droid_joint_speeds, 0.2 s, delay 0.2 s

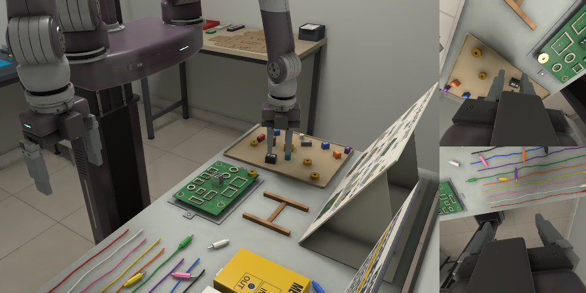R joints 45 16 31 106 1 27 -46, 299 -427 244, 0 1 -100, 0 -100 -1, 94. L joints -15 52 25 87 1 16 -48, 445 83 84, 0 -1 -100, -88 -47 0, 35. Torso joints 835. Base. Camera 833 -739 606, -50 71 -50, 82 57 -2

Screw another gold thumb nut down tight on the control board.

[0.00, 0.00, 0.00, 0.00, 0.00, 0.00, 0.00, 0.00, 0.34, 0.32, -0.13, -0.37, -0.07, 0.20, 1.26, 0.62, 0.000, 0.000, 0.000, 0.00]
